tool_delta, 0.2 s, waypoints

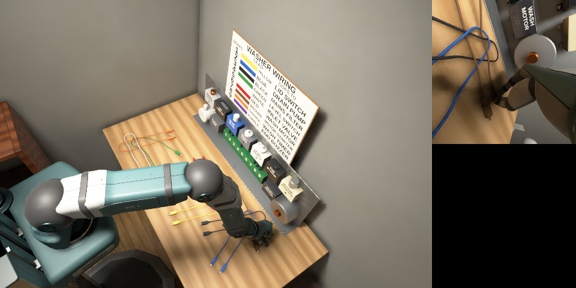R 272 1117 365, 31 88 -36, 75 0 66, 2, tips 15 33 124, 16 56 125, 7 44 65. Base. Camera 1134, 6 80 59, 100 -7 0

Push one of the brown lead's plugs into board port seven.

R501500501493485490498t500506499i501494498m500500500 B500500500
